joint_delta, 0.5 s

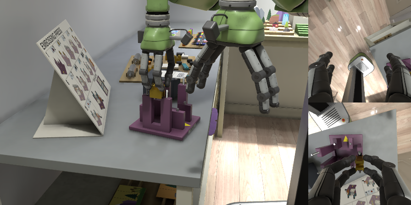R joints -42 38 12 53 135 128 114, 496 179 947, -1 1 -100, 47 88 0, 16, tips 18 -16 146, 18 16 146, -18 17 147, -18 -17 147. L joints 41 -20 81 55 115 154 -150, 383 457 1018, 0 0 -100, 72 -70 0, 126, tips 18 74 147, 18 -74 147, -18 -74 147, -18 74 147. Torso joints 798. Base. Camera 548 1036 1229, -5 -93 -36, -100 5 0

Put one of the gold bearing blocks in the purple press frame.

R502527427458583365576485t500502499i500496499m500495498r500507498 B500500500
